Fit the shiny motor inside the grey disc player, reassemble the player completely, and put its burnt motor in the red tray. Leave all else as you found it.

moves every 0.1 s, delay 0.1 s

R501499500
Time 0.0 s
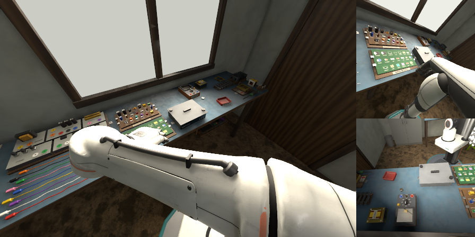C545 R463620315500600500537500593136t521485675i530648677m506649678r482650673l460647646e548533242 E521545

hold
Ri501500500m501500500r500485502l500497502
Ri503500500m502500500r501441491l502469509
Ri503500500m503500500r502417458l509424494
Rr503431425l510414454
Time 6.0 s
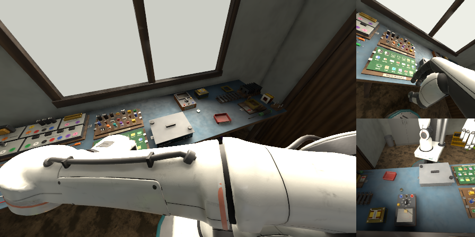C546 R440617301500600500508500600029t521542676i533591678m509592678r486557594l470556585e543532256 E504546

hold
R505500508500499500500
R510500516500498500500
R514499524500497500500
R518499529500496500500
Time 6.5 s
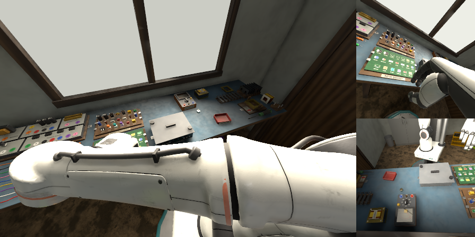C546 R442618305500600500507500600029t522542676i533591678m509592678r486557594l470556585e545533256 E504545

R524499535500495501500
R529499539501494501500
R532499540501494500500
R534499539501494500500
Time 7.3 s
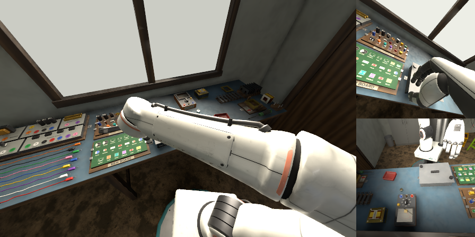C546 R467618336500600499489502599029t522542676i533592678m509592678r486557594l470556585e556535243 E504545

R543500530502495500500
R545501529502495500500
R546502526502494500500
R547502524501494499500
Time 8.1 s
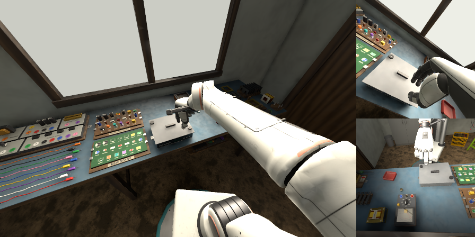C546 R505620359499600499470501595029t522542676i533592678m509592678r486557594l470556585e544536231 E504545

R529502508501497499500
R521502505501498499500
R512501503
hold
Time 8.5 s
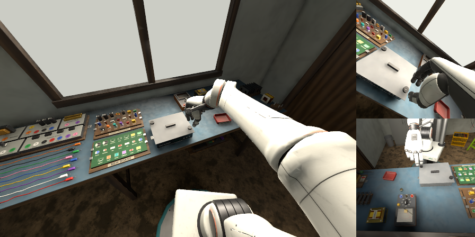C546 R517621363499600500465500594029t522542676i533592678m509592678r486557594l470556585e539536233 E504545

hold
hold
hold
R500501499
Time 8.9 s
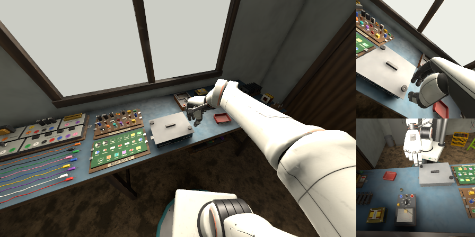C546 R518621363500600500465500594029t522542676i533592678m509592678r486557594l470556585e539536233 E504545

R498502499
R497503499
R496504499
R497504499
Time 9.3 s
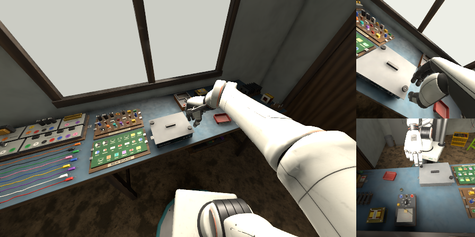C546 R517622363500600500465500594029t522542676i533592678m509592678r486557594l470556585e539536233 E504545

R497504499
R497504499
R497504499
R497504499500499500500
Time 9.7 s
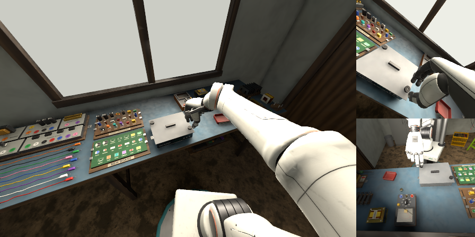C546 R516624363500600500465500594029t522542676i533592678m509592678r486557594l470556585e540535233 E504545

R498504499
R498504499
R498504499
R498504500
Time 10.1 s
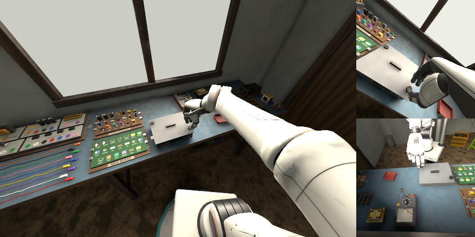C546 R515626362500600500464500593029t522542676i533592678m509592678r486557594l470556585e540535234 E504545

R499505500
R499505499
R499505499
R500505500
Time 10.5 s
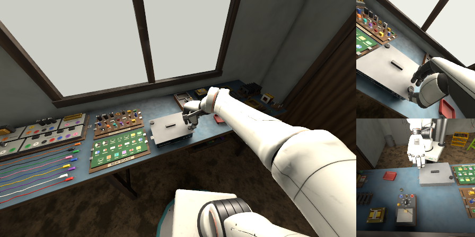C546 R514628362500600500464500593029t522542676i533592678m509592678r486557594l470556585e540535235 E504545

R500505500
R500504500
R500504500
R501503499
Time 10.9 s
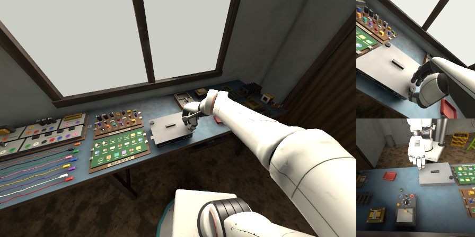C546 R513631362500600500464500593029t522542676i533592678m509592678r486557594l470556585e540535236 E504545

R501502499
R501502500
R501503500
R500502500
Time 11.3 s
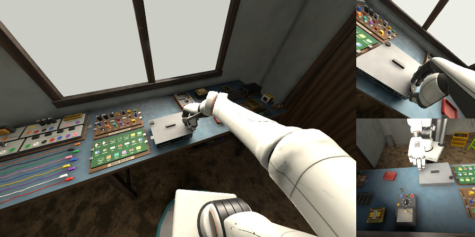C546 R513632362500600500464500593029t522542676i533592678m509592678r486557594l470556585e540535236 E504545

R500500500
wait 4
Rt500500501
hold
R500499499
R500498499t500499500
R495498500
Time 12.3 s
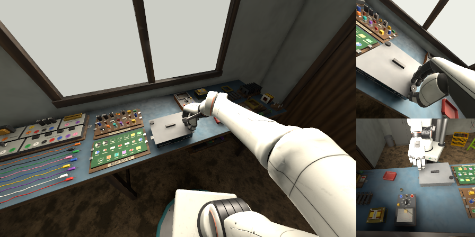C546 R513632362500600500464500593029t521542677i533592678m509592678r486557594l470556585e540535236 E504545

R492499502
R502500509
R517500516t500501500
R523500510
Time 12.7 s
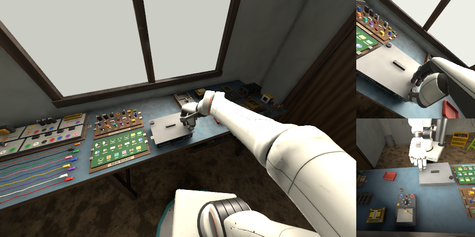C546 R512632364501600500464500593031t523540677i533592678m509592678r486557594l470556585e540534238 E504545

R521499497
R510499485t499503499
R499499480
R483500481
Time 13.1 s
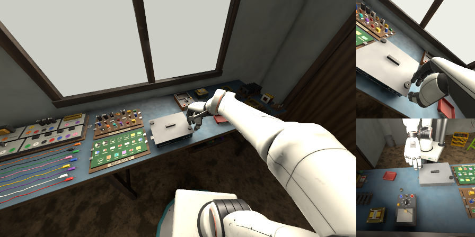C546 R519632363500600500464500593029t521542677i533592678m509592678r486557594l470556585e538535236 E504545

R470501484t500499500
R470502493i500491499
R477502503m501494498
R490501514i500499500m501494498
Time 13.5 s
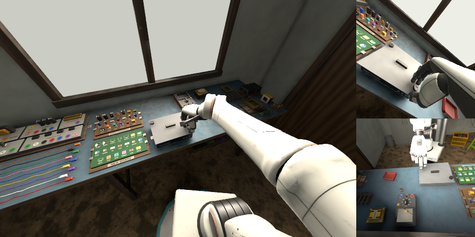C546 R510632358501600501465499594031t521541677i533592678m508596679r486557594l470556585e542536232 E504545

R501500519i500501500m500498499
R517500519m500501500
R529499514m500501500
R531499505
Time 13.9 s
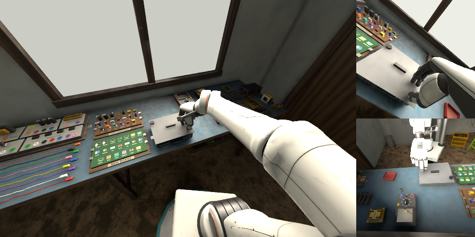C546 R510632365500600499464501593030t526539677i534591678m509591677r486557594l470556585e540534240 E504545

R525500496t490508498
R511501486
R499500480t500501500
R483499481
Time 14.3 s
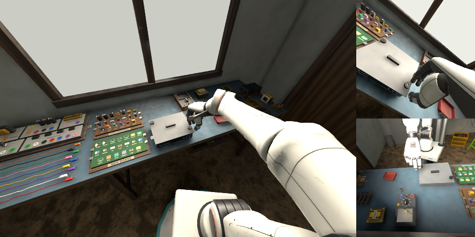C546 R519632363500600500464500593028t520542676i534591678m509592677r486557594l470556585e538535237 E504545

R470500483
R470501493i500491498
R477502503i500497499
R490501513m500494499
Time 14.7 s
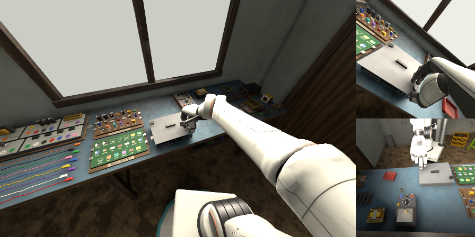C546 R510632358501600501465500594031t521541677i534591678m509596679r486557594l470556585e542536232 E504545

R501500519i500501500m500498500
R517499519
R529499514m500501500
R531499505
